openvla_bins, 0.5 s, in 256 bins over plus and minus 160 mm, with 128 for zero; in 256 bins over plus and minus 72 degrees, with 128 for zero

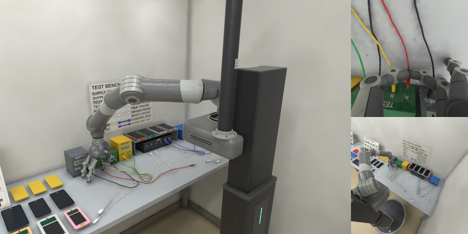R -411 294 1374, -1 93 36, -68 26 -68, 0, tips 0 -12 158, 30 95 176, 0 7 160, -30 95 176. Base. Camera 721, 1 -96 -30

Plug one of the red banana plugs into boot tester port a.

122 128 135 128 128 128 0 128 128 128 128 128 128 128 127 128 128 128 128 128 128 128
